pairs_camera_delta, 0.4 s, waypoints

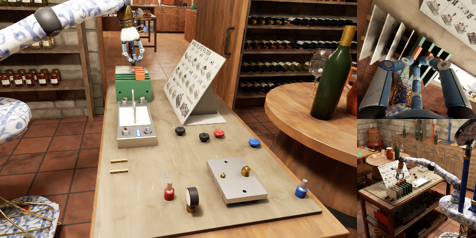R -207 -286 1185, 14 85 50, 23 46 -86, 14, tips 0 -15 146, 13 8 146, -13 7 146. Base. Camera 479, 4 -89 -45

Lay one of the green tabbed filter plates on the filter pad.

position x=+2 y=+3 z=+1 rotation rx=-0.3 ry=+0.3 rz=-0.4 grip=+1 index index_x=+0 index_y=+0 index_z=+0 middle middle_x=+0 middle_y=+0 middle_z=+0 | base forward=+0 left=+0 turn_left=+0.0
